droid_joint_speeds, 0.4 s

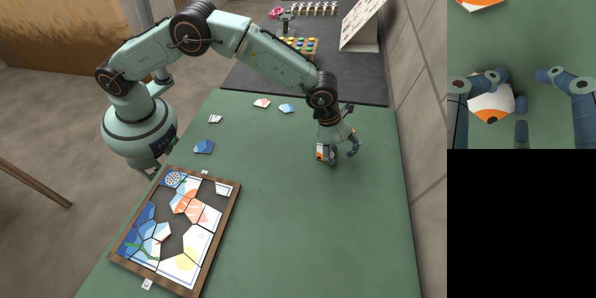R joints -16 51 62 -4 34 62, 690 211 22, 38 11 -92, 69 -70 20, 39, tips 0 -27 147, 24 14 147, -24 14 146. Torso joints 231. Base. Camera 696 -305 596, -46 46 -76, 80 58 -14

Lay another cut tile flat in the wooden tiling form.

[0.00, -0.10, 0.12, 0.00, 0.07, 0.02, 0.73, 0.000, 0.000, 0.000, 0.000, 0.000, 0.000, 0.000, 0.000, 0.000, 0.000, 0.000, 0.000, 0.000]
